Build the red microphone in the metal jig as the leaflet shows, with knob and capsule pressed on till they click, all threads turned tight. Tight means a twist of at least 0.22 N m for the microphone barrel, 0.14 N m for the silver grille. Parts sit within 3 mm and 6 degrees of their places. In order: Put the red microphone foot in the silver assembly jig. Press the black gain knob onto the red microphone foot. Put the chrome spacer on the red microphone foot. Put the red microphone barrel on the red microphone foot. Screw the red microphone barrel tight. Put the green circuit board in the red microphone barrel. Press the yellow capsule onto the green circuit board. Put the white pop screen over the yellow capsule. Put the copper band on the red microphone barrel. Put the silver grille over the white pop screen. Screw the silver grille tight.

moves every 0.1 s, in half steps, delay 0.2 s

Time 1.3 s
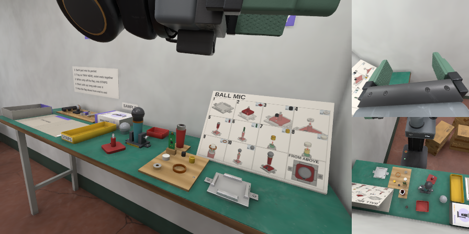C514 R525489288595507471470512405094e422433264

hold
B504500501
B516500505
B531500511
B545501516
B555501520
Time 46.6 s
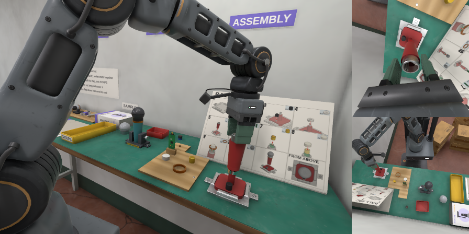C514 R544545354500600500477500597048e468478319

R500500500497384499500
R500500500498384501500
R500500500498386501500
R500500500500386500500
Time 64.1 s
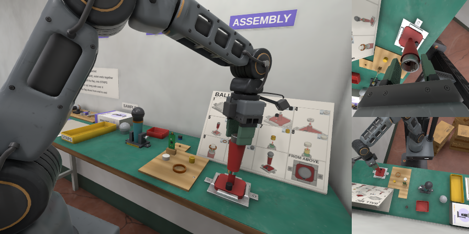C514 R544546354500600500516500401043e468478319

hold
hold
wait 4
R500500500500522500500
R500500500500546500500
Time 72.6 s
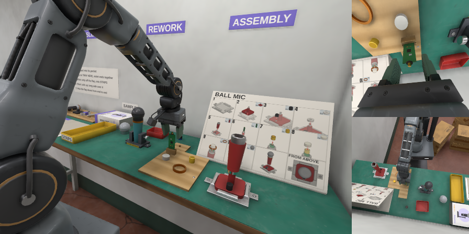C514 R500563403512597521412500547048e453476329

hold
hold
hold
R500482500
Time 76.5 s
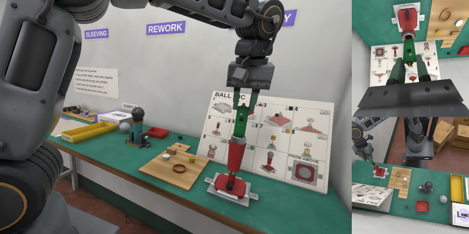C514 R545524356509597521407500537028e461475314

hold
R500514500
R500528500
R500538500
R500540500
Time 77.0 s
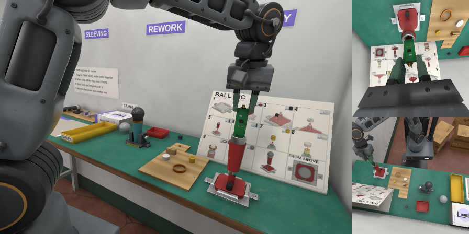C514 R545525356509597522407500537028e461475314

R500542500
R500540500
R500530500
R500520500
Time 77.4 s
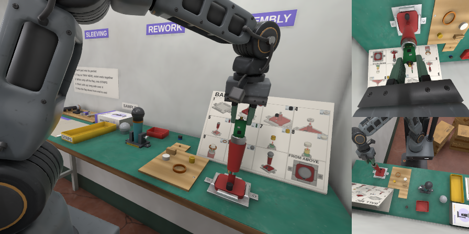C514 R545535356509597521407500538028e462475315

R500516500
R500514500
R500514500
R500512500
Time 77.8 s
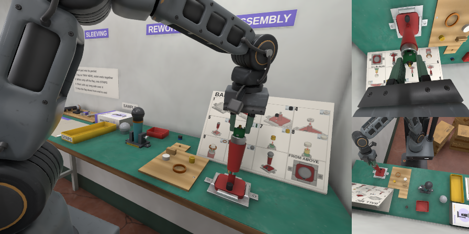C514 R545539356509597522407500537028e463475315

hold
hold
R499502498498500501513
hold
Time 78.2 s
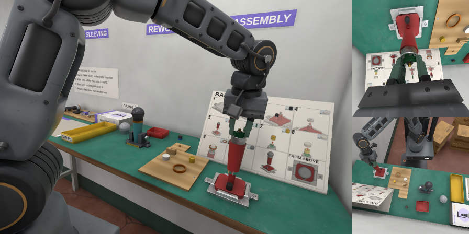C514 R545541356509597522407500537028e463475315

hold
hold
hold
hold
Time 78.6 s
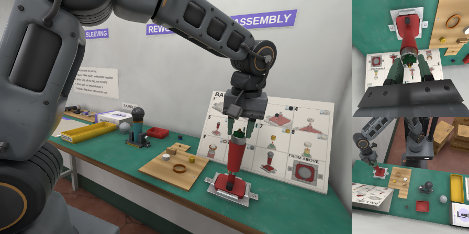C514 R545541356508597521407500537041e463475315

hold
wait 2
R499480503
R499460503500500500503
R493448510
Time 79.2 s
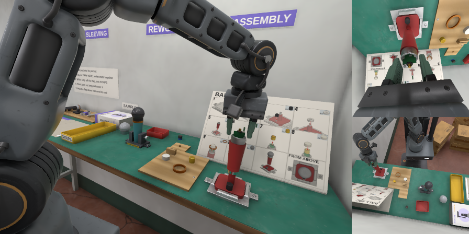C514 R545540356508597521407500538041e463475315

R487454519502502499500
R475474537505512498500
R463500554506520495500
R452526570509526496500
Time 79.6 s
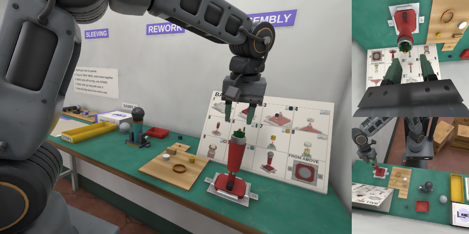C514 R542531360510597522409500541044e460474315

R446540579509528496500
R443552578509528496500
R442558576506526495500
R448570565506524495500
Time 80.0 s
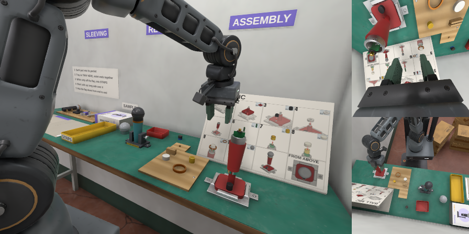C514 R532539375518595525418501557044e454473316

R457582555507522497500
R468596541505516498500
R479602527502508499500
R489596514
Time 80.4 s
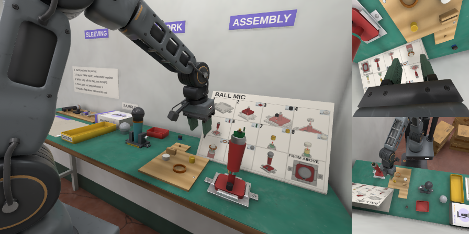C514 R522555387525594525428501569044e454474320

R494580507
R498558501
R500540500
R502518499
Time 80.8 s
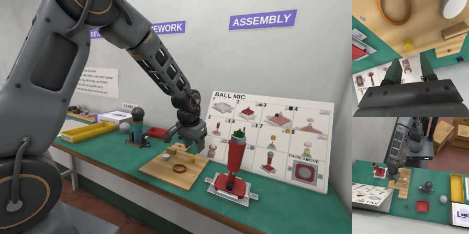C514 R520573389525594525429501570044e459477327

R500506500
hold
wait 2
R499514498
R499528498500500500460
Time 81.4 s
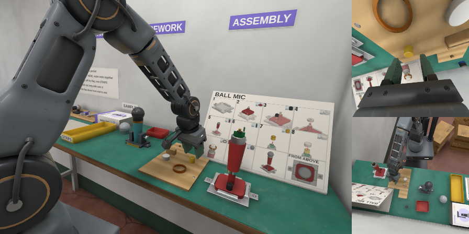C514 R521575389525594525429501570044e460477328

R499532498500500500460
R500524500500500500460
R500512500500500500460
R500504500500500500467
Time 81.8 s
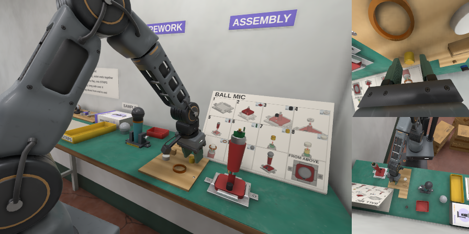C514 R520580389525594525429501570033e462479330

hold
hold
hold
hold
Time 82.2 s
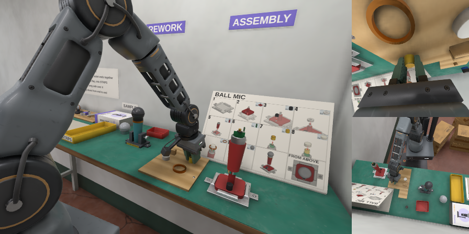C514 R520581389525594525429501570021e462479330

R500482500
R500458500
R502426499
R505406496
R507396490
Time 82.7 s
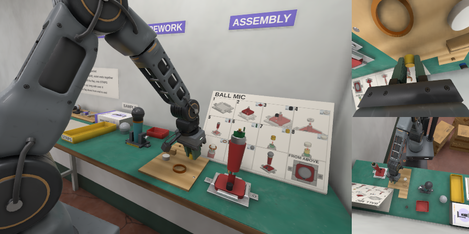C514 R521573389525594525429501570021e459477327

R512394483500502500500
R522398475500508500500
R532406464500516500500
R541426451501520502500
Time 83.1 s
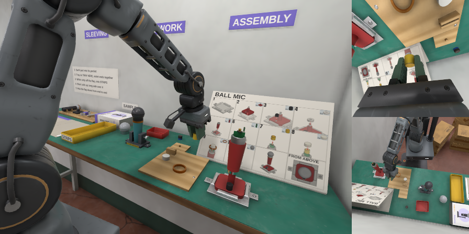C514 R522554386525594525429501571021e454474321

R552442439501522502500
R559452427500524500500
R561458422499524498500
R557464422499524498500
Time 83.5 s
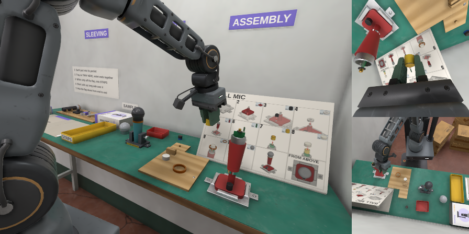C514 R533538373528594521442499581021e451472315

R553470428498522501500
R542480442498518501500
R531494457499514498500
R515508476499508498500
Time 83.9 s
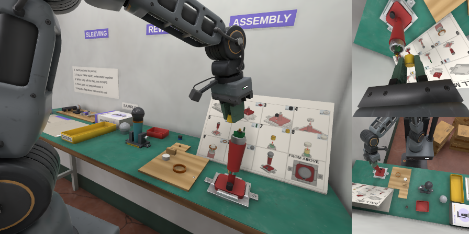C514 R543532360531594516454500589021e452472313

R508518488
R503514497
hold
hold
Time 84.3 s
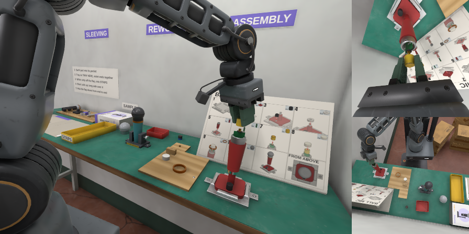C514 R547534355532594514458500591021e454473313

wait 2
R500502500
R503506501
R503510501
R501512502
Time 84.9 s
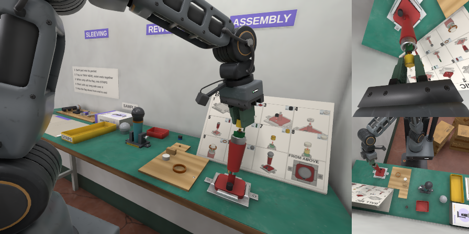C514 R547534355532594514458500591021e454473313

R500512500
R500512500
R500514500
R500512500
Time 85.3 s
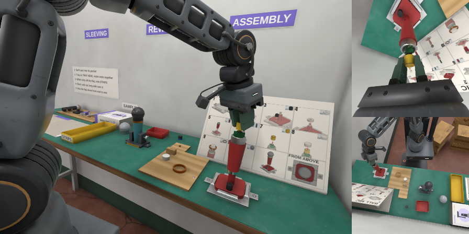C514 R547536355532594514458500591021e455473313

R500516500
R500522500
R500526500
R500530500
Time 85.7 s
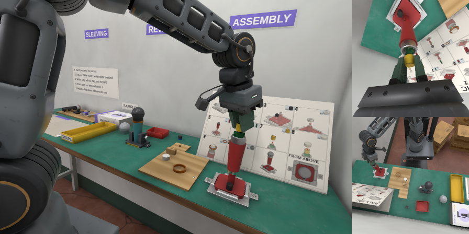C514 R547537355533593515458500591021e455473313

R501536502
R501538502
R503502501500500500500
R501500502499500503500
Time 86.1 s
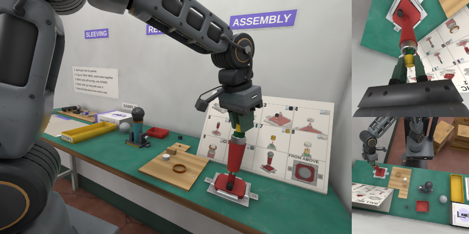C514 R547537355534593515458500591021e455473313

hold
hold
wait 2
R500500500500500500513
R500500500499500503500
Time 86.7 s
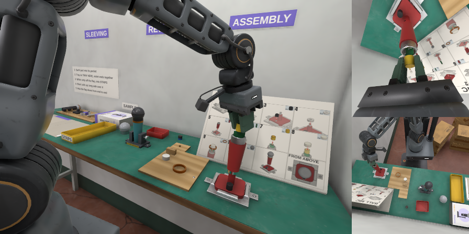C514 R547537355533593515458501591021e455473313

hold
hold
hold
hold
R500478500
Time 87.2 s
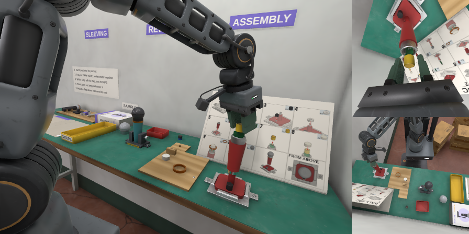C514 R547537355532594514458501591034e455473313

R496458502500500500517
R488448508
R478456519500496500500
R459480536500486500500
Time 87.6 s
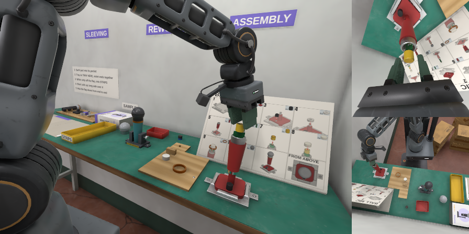C514 R546532355532594514458500591034e453472313

R443508550500478500500
R429532561500474500500
R420544567501472502500
R416552566501472502500
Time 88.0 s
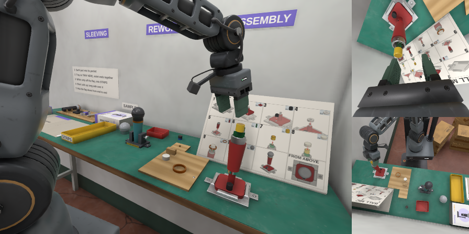C514 R537529364530594517449501586051e448471312

R414556563501474502500
R413560561501474502500
R414562558501474502500
R419566554500474500500
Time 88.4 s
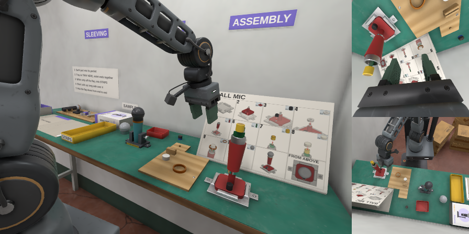C514 R519540377526594523433500574051e444471311

R422572551500474500500
R430584545501478502500
R446594535501482502500
R465594525
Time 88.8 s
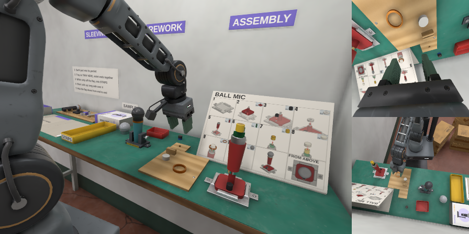C514 R503554388521594527421501561051e445471314

R480584513
R492562506
R498542501
R500520500
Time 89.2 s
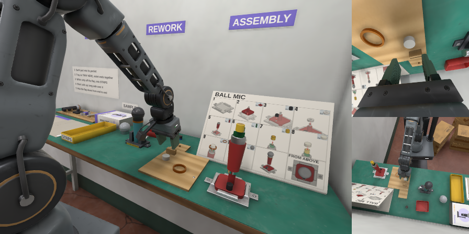C514 R496573392519594528417500556051e449473323

hold
R500500500
hold
hold
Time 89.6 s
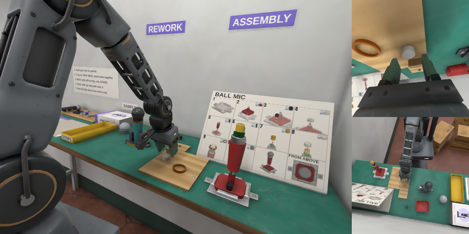C514 R496576392519594528417500556051e450474324

R502512499
R502522499500500500474
R500524500
R500518500
R500512500
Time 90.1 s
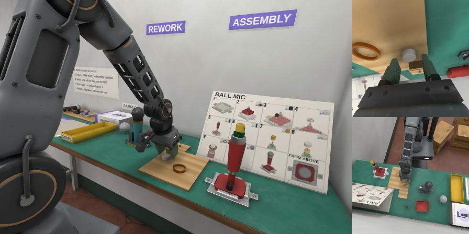C514 R496580392519594528417500556048e452475326

hold
R500500500
hold
hold
